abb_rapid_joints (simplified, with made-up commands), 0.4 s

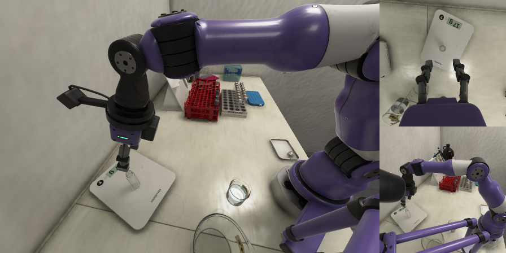R joints -53 31 68 1 61 0, 280 367 179, 21 26 -94, 79 -61 0, 45. Camera 69 352 413, 61 -42 -67, -57 -82 0
MoveAbsJ [-52.9,31.4,68.0,0.8,61.0,-0.1], v10, fine, tool0;
g_MoveTo 44.9;

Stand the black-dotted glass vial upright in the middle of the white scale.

Stop;
